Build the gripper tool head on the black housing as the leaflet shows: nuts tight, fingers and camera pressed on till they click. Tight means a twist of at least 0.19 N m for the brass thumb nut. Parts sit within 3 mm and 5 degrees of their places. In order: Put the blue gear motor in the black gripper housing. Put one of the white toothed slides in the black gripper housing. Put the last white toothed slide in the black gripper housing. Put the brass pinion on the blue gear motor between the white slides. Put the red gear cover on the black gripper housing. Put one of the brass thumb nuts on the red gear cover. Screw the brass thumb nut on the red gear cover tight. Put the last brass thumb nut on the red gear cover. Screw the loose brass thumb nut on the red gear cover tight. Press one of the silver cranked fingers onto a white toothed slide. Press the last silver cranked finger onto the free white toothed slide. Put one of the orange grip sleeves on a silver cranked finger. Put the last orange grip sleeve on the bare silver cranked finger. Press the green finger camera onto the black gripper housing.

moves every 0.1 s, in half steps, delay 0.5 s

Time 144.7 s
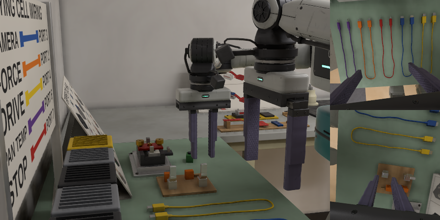C512 R522577488500600500401500483034e541522559 L543557408500600500475500597128e585505348

R500554500
R500544500
R501530502
R500514500
R500504500
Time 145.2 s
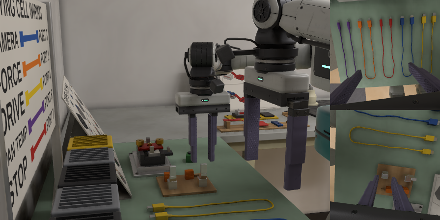C512 R522581487500600500401500484034e541524559 L543557408500600500475500597128e586505348

hold
R500500500498498501473
hold
R500500500500500500500
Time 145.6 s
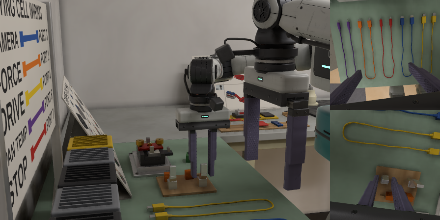C512 R521591487500600500401500484034e542529559 L543557408500600500475500597128e586505348

hold
hold
hold
hold
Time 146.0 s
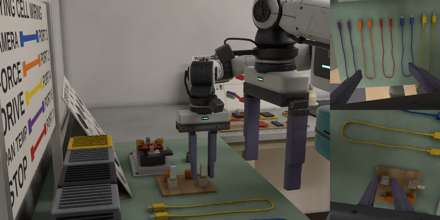C512 R521591487500600500401500483034e542529560 L543557408500600500475500597128e586505348

hold
R500484500500504500500
R498468501500510500500
R492460507500536500500
R485462516500566500500
R473466530500586500500e504482516
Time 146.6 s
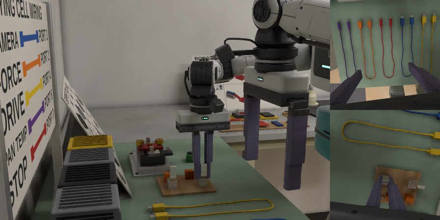C512 R521591487500600500401500483016e542529560 L543557408500600500475500597128e586505348

R464472539500598500500e506482521
R461476545500600500500e506486521
R459480545500600500500e508494522
R457480544500600500500e506490515
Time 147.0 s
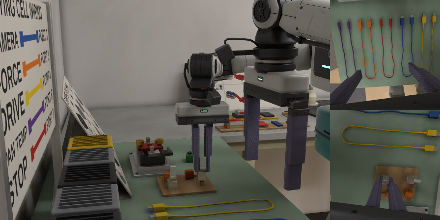C512 R521586488500600500400500496015e541527560 L543557408500600500475500597128e586505348

R459482543500600500500
R459482545500600500500
R457480546500600500500
R459480543500602500500
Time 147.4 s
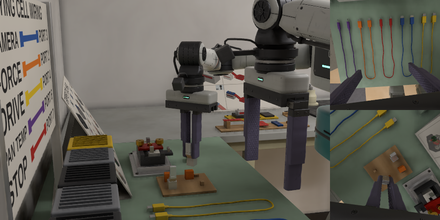C512 R514579496500600500422500563015e543523565 L543557408500600500475500597128e586506348

R459482543500602500500e503488507
R459482543500600500500e503482507
R459482543500600500500e501488504
R461492543501598502500
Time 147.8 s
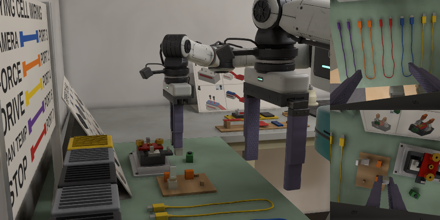C512 R504575506500600500488500599015e544522568 L543557408500600500475500597128e586505348

R464502539501590502500
R476516526500568500500
R489524511500542500500
R496518501503518501500
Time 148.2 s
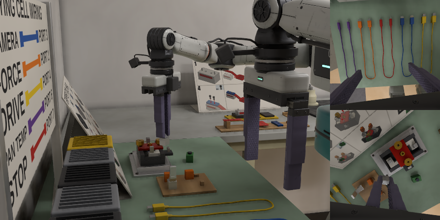C512 R496571515500600500553500585015e545519570 L543557408500600500475500597128e586505348

R500506500
R502500499500500500500
hold
hold
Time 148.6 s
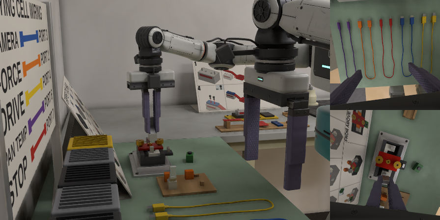C512 R488571524500600499597500525015e545520570 L543557408500600500475500597128e586505348

R500504500
R500508500500502500500
R500512500
R500512500
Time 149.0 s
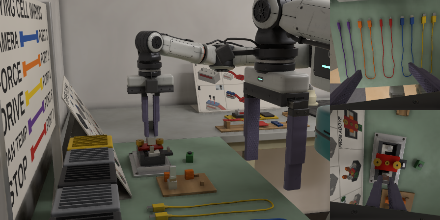C512 R487573524500600500599500517015e545521570 L543557408500600500475500597128e586505348

R500510500
R500510500
R500512500
R500512500
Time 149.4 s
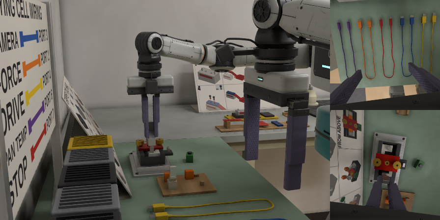C512 R487574524500600500599500517015e545522570 L543557408500600500475500597128e586505348

R500510500
R500510500
R500510500
R500512500
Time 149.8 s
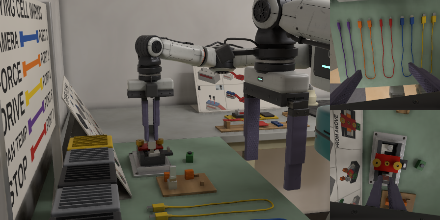C512 R487577524500600500599500516015e545523570 L543557408500600500475500597128e586505348

R500512500
hold
hold
R500502500
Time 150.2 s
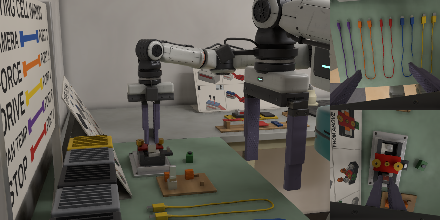C512 R487579524500600500599500516015e545524570 L543557408500600500475500597128e586505348

R500496500
hold
hold
R500498500500500500514
R500500500500500500512
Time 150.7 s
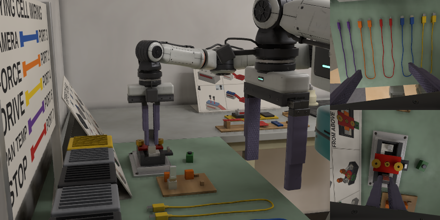C512 R487580524500600500599500516015e545524570 L543557408500600500475500597128e586505348

hold
hold
hold
hold
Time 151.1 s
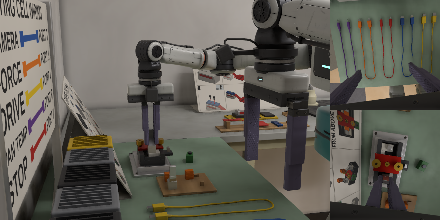C512 R487579524500600500599500516015e545524570 L543557408500600500475500597128e586505348

hold
R500484500
R500468500e497482499
R502460499e498474501
R502456499
R502452495
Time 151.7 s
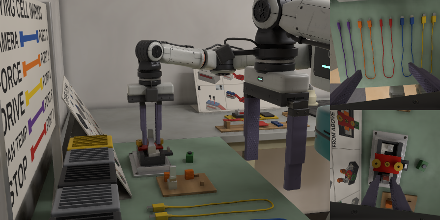C512 R487579524500600500599500516027e545524570 L543557408500600500475500597128e586505348

R506456481500500500506
R519476444
R533500406
R539516389
